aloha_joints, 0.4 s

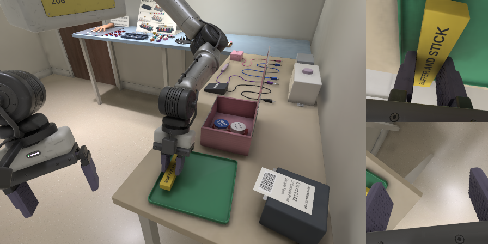R joints 33 61 -56 126 41 -82 87, 423 -301 160, 34 -6 -94, -46 -88 -11, 94. L joints 49 13 -84 87 49 -65 6, 458 -64 44, 12 -30 -95, 93 37 0, 27. Torso joints 443. Base. Camera 731 -339 464, -53 62 -58, 77 64 -2
[0.855, 0.233, -1.457, 1.520, 0.850, -1.143, 0.100, 0.29, 0.575, 1.063, -0.973, 2.203, 0.714, -1.436, 1.520, 1.00, 0.443, 0.000, 0.000, 0.000]

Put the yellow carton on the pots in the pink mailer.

[0.883, 0.245, -1.438, 1.580, 0.871, -1.197, 0.123, 0.26, 0.575, 1.063, -0.973, 2.203, 0.714, -1.437, 1.520, 1.00, 0.443, 0.000, 0.000, 0.000]
